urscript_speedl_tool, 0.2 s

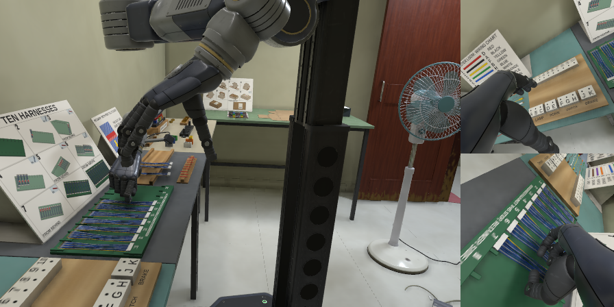R -268 396 827, -9 100 -1, 5 -1 -100, 13, tips 18 26 107, 18 65 108, 7 44 66, -10 41 59, -22 40 53. L -81 137 445, 0 100 0, 98 0 19, 96, tips 15 12 123, 21 -106 124, 4 -106 125, -13 -107 122, -28 -104 102. Base. Camera 411, 1 28 96, 100 -4 0

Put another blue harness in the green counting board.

speedl(in_tool([-0.001, -0.103, -0.069, 0.01, 0.04, 0.00]), a=5) # right
rq_move(211) # right
set_thumb([-0.006, 0.004, -0.005]) # right
set_index([-0.005, 0.007, 0.000]) # right
set_middle([0.000, -0.005, 0.025]) # right
set_ring([0.001, -0.006, 0.026]) # right
set_little([-0.002, 0.000, 0.011]) # right
speedl(in_tool([0.000, 0.000, 0.000, 0.00, 0.00, 0.00]), a=5) # left
rq_move(0) # left
set_thumb([0.000, 0.000, 0.000]) # left
set_index([0.000, 0.000, 0.000]) # left
set_middle([0.000, 0.000, 0.000]) # left
set_ring([0.000, 0.000, 0.000]) # left
set_little([0.000, 0.000, 0.000]) # left
set_base([0.000, 0.000, 0.00])
